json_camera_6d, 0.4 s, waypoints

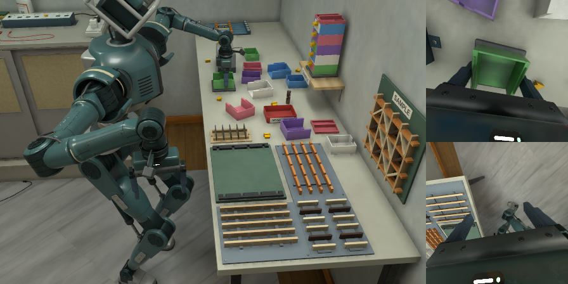R -137 126 1047, 2 81 59, -98 12 -13, 110. L 61 -311 1988, 0 81 59, 5 58 -81, 91. Base. Camera 960, -1 -81 -59
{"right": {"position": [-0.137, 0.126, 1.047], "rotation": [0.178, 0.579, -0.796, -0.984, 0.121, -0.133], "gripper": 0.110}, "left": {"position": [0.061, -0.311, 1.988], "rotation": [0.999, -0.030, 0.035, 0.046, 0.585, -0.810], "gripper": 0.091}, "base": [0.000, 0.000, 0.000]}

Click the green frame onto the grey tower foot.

{"right": {"position": [-0.136, 0.124, 1.047], "rotation": [0.178, 0.577, -0.797, -0.984, 0.118, -0.134], "gripper": 0.110}, "left": {"position": [0.060, -0.296, 2.000], "rotation": [0.999, -0.028, 0.032, 0.042, 0.584, -0.811], "gripper": 0.081}, "base": [0.000, 0.000, 0.000]}
